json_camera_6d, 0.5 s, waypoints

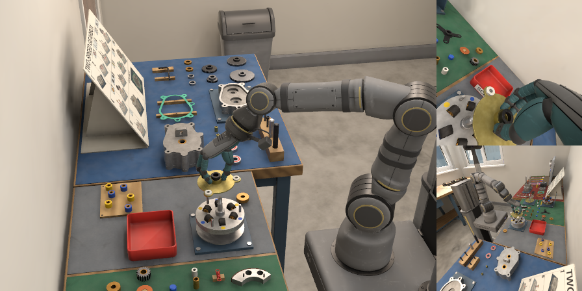R -4 71 1371, 1 83 56, -99 9 -11, 19, tips 13 24 104, 20 55 105, 5 55 105. Base. Camera 979, -1 -83 -56
{"arm": {"position": [-0.004, 0.071, 1.371], "rotation": [0.140, 0.554, -0.820, -0.990, 0.086, -0.111], "gripper": 0.019, "thumb": [0.013, 0.024, 0.104], "index": [0.020, 0.055, 0.105], "middle": [0.005, 0.055, 0.105]}, "base": [0.000, 0.000, 0.000]}

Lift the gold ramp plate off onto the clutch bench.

{"arm": {"position": [-0.038, 0.064, 1.495], "rotation": [0.139, 0.556, -0.819, -0.990, 0.086, -0.110], "gripper": 0.004, "thumb": [0.014, 0.039, 0.099], "index": [0.019, 0.048, 0.103], "middle": [0.005, 0.047, 0.102]}, "base": [0.000, 0.000, 0.000]}
